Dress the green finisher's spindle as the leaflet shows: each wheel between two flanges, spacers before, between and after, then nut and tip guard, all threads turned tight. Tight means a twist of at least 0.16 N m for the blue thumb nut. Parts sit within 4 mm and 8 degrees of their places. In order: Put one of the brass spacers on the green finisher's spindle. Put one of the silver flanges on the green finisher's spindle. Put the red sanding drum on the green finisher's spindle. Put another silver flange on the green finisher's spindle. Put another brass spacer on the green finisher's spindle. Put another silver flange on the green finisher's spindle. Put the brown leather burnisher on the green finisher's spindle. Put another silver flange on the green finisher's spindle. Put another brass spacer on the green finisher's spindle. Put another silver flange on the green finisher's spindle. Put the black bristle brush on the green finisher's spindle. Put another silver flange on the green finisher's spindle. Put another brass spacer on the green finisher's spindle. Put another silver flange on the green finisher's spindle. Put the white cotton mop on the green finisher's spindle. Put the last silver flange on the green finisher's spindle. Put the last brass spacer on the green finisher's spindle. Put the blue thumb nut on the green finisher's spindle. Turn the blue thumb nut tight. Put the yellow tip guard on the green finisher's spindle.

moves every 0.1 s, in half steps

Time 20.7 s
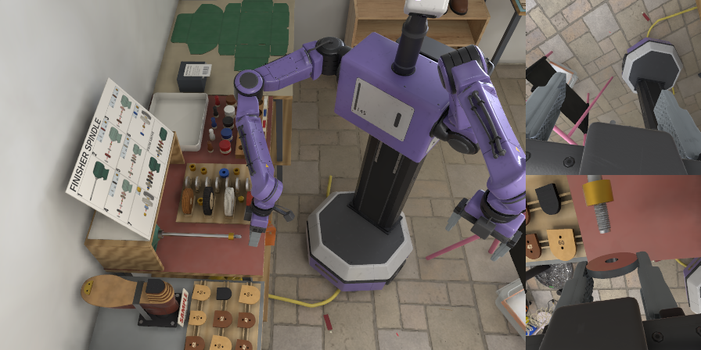C555 R481812414478594476505526596047e480737507 L605714361500600500427500568094e606668445

hold
hold
R479500500500500506500
R461500501501500510500
R451500501501500510500
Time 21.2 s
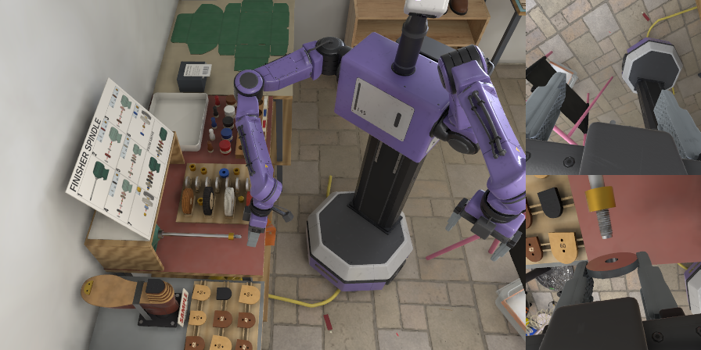C555 R479812414476594476504526596047e479737507 L605714361500600500427500568094e606668445

R451500503500502508500
R453502503
R451502503
R449502502
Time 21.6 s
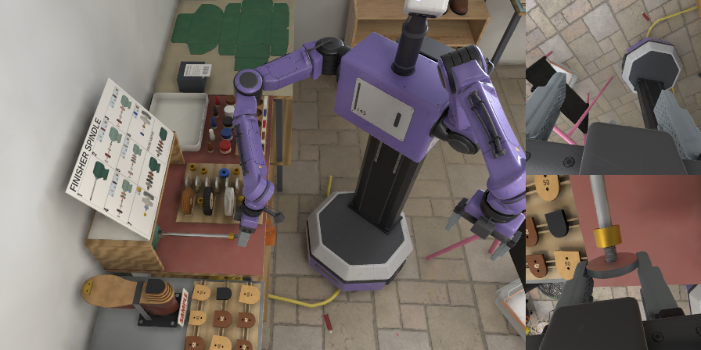C555 R472812414472593476504526596047e479737507 L605714361500600500427500568094e606668445

R449500504e496514507
R461500503e497512505
hold
hold
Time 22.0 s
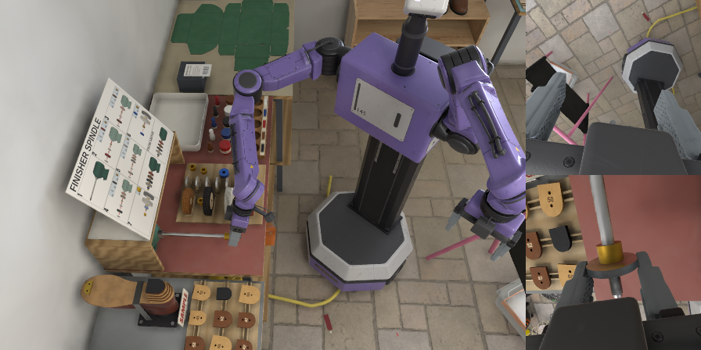C555 R464812414472593476504526596047e479738508 L605714362500600500427500568094e606669445

hold
hold
R500500500500500500510
hold
